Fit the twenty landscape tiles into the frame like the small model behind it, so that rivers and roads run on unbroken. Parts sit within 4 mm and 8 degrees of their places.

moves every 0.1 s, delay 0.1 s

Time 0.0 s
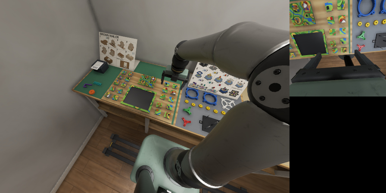C557 R542619347500600500593500463110e544520266

hold
B500503500
B500510500
B500520501
B499531501
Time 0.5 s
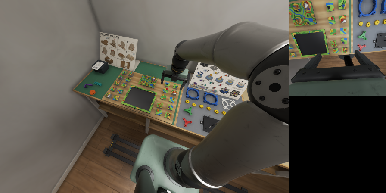C557 R542619347500600500593500463110e545520266

B499540501
B500548501
B499554502
B499560502
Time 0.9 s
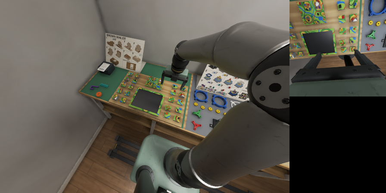C557 R542619347500600500593500463110e547520265

B500563502
B499566502
B499567502
B500566502
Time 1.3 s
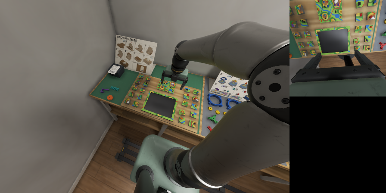C557 R542619347500600500593500463110e548520265

B500563502
B500559502
B500554501
B500547501
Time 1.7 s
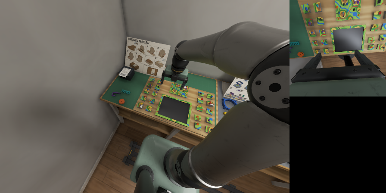C557 R542619347500600500593500463110e547520265

B500539501
B500531501
B500521501
B500511501
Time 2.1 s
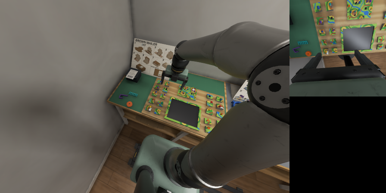C557 R542619347500600500593500463110e546520265

hold
hold
hold
hold
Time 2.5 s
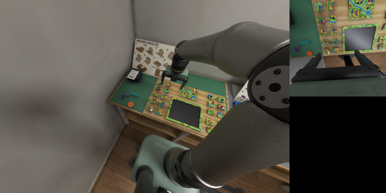C557 R542619347500600500593500463110e544520266

hold
R509504500500496500460
R521510500500490500460
R540520500500481500460
R555527500500473500460
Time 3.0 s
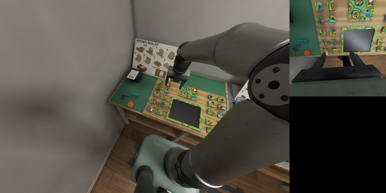C557 R547621347500600500595500470070e545520267

R563531500500469500469
R564531500500468500500
R564531500500468499500
R565531500500468499500
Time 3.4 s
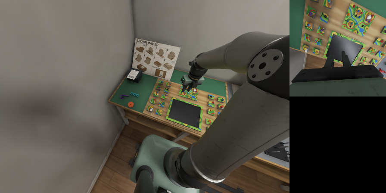C557 R572634347499600500599501514024e553523276

R565531500500468500500
R564531500501468500500
R564531501501468499500
R564531501500468499500
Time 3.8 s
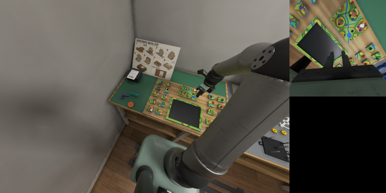C557 R601648347499600500581501558024e568530286

R564532501500468500500
R561531500501469500500
R551527500501474499500
R538523500500481499500
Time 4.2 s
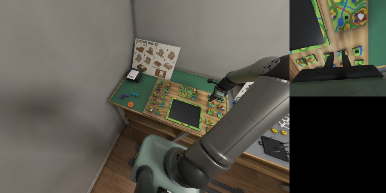C557 R629662347499600500545501589024e589543292

R522515501500489499500
R509507501501495500500
R502502501
hold
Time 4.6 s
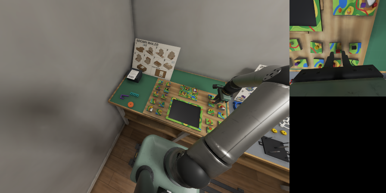C557 R640669347500600500527500596024e599550293

R499501500
hold
R500500500
hold
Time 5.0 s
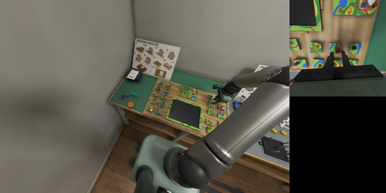C557 R640669347500600500527500596024e599551293

hold
R500503500
R500507501
R500509501
R500510500
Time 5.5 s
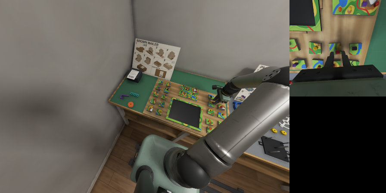C557 R640671347500600500527500596024e599551293

R500508500
R500506500
hold
R500501500
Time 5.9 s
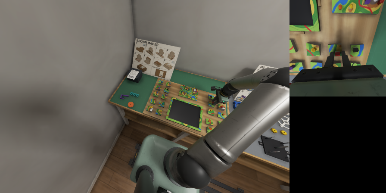C557 R640674347500600500527500596024e600553295

hold
hold
R500500500500500500475
hold
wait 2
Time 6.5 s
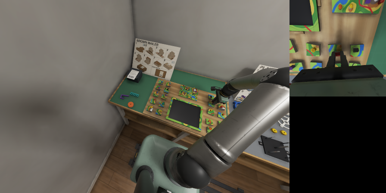C557 R640674347500600500527500596015e600553295

R499495500
R498487500
R486478501
R468471502500501500500
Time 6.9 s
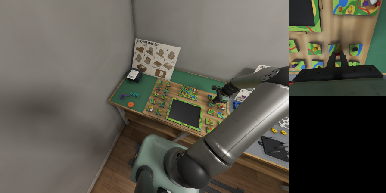C557 R639670347500600500527500596015e599552294

R451473503500502500500
R441483504499503500500
R436492504499503500500
R435497504500503500500
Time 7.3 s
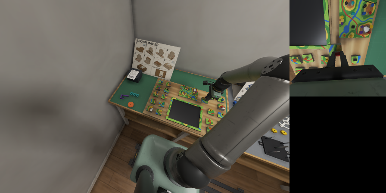C557 R617661349500600500530500595015e587541291

R435499504500503500500
R435500504500503501500
R437501504500503501500
R440502504500503500500
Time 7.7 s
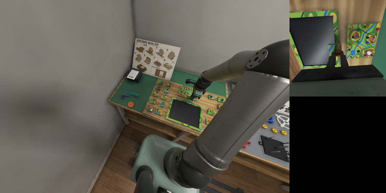C557 R588660350500600501535499594015e572535292

R449509503e474500510
R465519502500501500500
R481521502500501501500
R492515501
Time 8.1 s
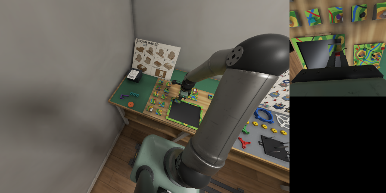C557 R569666352501600500537500593015e562535297

R498508500
hold
R501501500
R500501500
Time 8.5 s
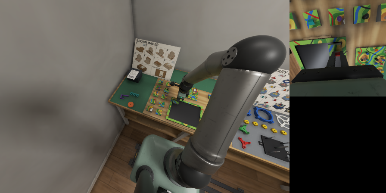C557 R568669352500600500537500593015e562537300

hold
R500500500
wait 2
R500501500
R500502501
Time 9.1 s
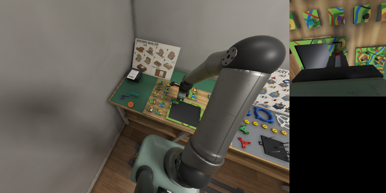C557 R568669352500600500537500593015e562537300

R500506502
R499509503
R499507503
R500504502
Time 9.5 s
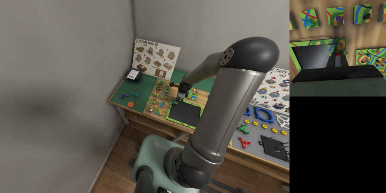C557 R568672353500600500537500593015e562538302

R500502501
hold
hold
R500500500500500500510
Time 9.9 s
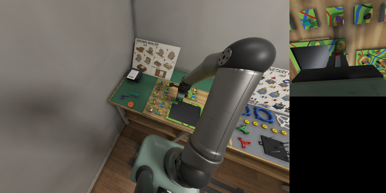C557 R568673353500600500537500593015e562539303

R500500500500500500507
R500499500
R500492500
R499484501
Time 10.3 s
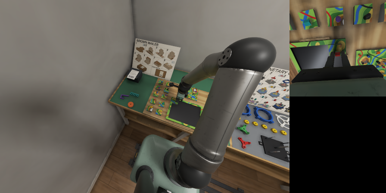C557 R567673353500600500537500593022e562539303

R492483503
R483486508
R466492516500499500500
R452497523
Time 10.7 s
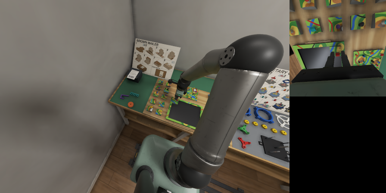C557 R562666356500600500537500593022e559536299

R445500526500499500500
R445500525500499500500
R450500523500499500500
R457500520
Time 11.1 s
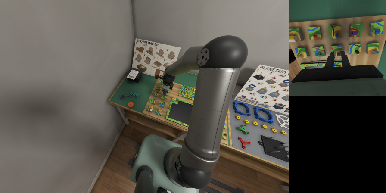C557 R538665367500600500536500593022e549539305

R472500513
R486500506
R496501502
R499502501
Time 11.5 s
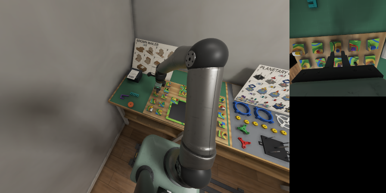C557 R528666372500600500535500594022e542543309

hold
R500501500
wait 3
R500504500
R501508500500499500500
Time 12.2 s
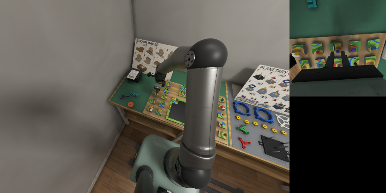C557 R528666372500600500535500594022e542543310

R501512500
R500513499
R500511499
R500507500
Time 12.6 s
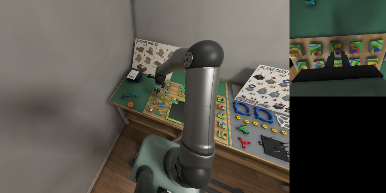C557 R528671372500600500535500594022e542545312

hold
hold
R500500500
hold
R500500500500500500478
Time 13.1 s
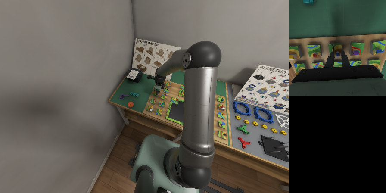C557 R528673372500600500535500594022e542546313

hold
hold
hold
R500499500
R500492500
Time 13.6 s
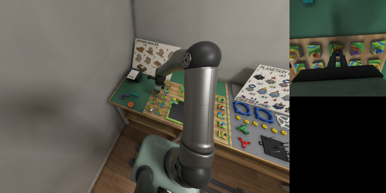C557 R528673372500600500535500594011e542546313

R501482499500501500500
R507474496500507500500e499484484
R516471491500516500500
R531478483500529500500
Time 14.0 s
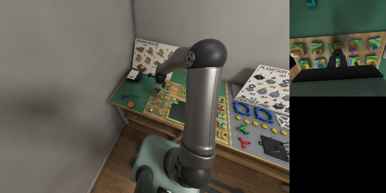C557 R529666371500600500539500592011e542542309

R545487475500542500500
R551495471500548500500
R552498470499549500500
R553500471499549500500
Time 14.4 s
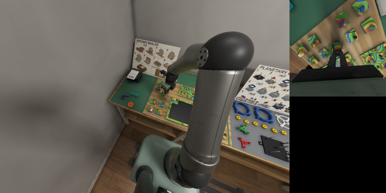C557 R547659361500600501583499556011e545534299

R552500471500548500500
R547500473500543500500
R539502478500537500500
R525511486499525500500
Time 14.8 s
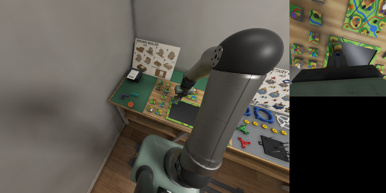C557 R569659348500600500599500487011e550531294

R513518493499512499500
R505516497500504499500
R501510499
R500505500
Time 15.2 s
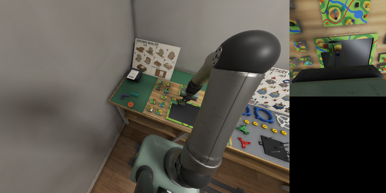C557 R577665344500600500593500463011e552533296

R500503501
hold
hold
hold
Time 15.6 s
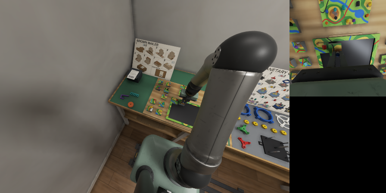C557 R577667344500600500593500463011e553534298

R499501500
R499503500
R499505500
R500507500
R500509501
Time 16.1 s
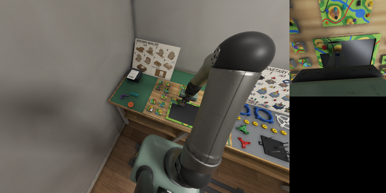C557 R576668344500600500593500463011e553534299

R499508503
R499506503
R499504502
hold
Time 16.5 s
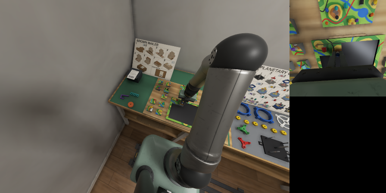C557 R576671345500600500593500463011e553536301

hold
hold
R500500500500500500510
hold
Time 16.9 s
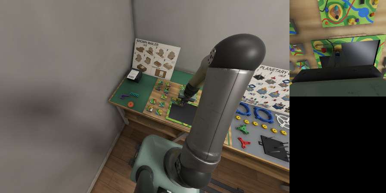C557 R576672345501600500593499463012e553537302

hold
R500500500
R500496500
R500488500
R497485500500498500500
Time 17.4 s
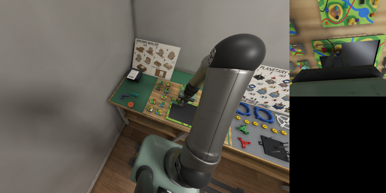C557 R576671345500600500593499463021e553537301

R493487501500495500500
R480491503500485500500
R461496506500469500500
R446499509500458500500
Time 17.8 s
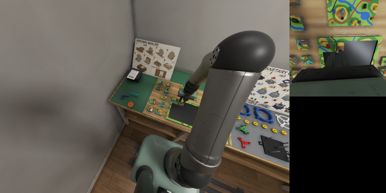C557 R572665346500600500597500474021e551533297

R439500510500453500500
R437500510500451500500e481502502
R436500510500451501500e481504504
R440500509500454501500e485505506
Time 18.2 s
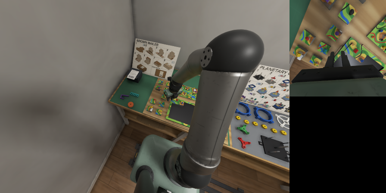C557 R546665350501600500591499542021e544533297

R447500508500459500500
R460501507500469500500
R477503504500482500500
R491504501500492500500
